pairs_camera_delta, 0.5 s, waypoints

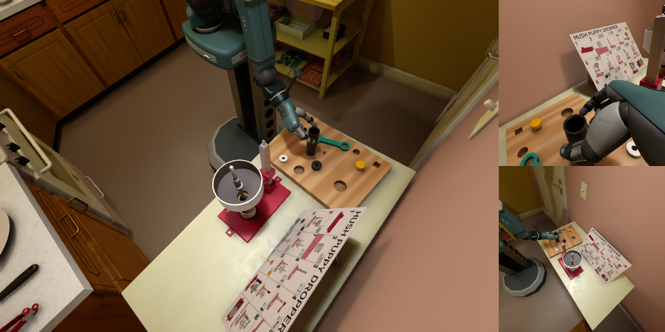R 206 -110 801, 82 42 39, -20 85 -49, 35, tips 15 12 124, 15 81 125, 6 43 75. Base. Camera 788, -11 -52 -85

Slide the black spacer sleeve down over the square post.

position x=+0 y=+0 z=+0 rotation rx=+0.0 ry=+0.0 rz=+0.1 grip=-14 thumb thumb_x=+0 thumb_y=+8 thumb_z=+0 index index_x=+0 index_y=-10 index_z=+0 middle middle_x=+0 middle_y=+0 middle_z=-1 | base forward=+0 left=+0 turn_left=+0.0
